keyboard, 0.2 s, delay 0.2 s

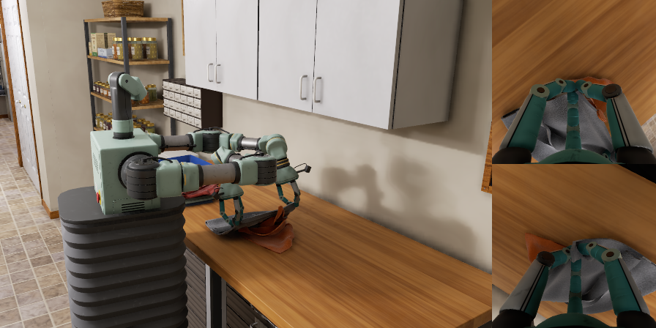R -32 678 1585, 20 95 -23, -42 30 86, 7, tips 0 -3 147, 11 8 146, -13 12 146. L 193 645 1683, 31 92 -23, 38 -35 -86, 0, tips 0 10 145, 7 -2 143, -3 -4 142. Base. Camera 765, 0 28 96, 100 -1 0

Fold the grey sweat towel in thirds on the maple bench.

R> s1 z8 L> d1 s1 z7
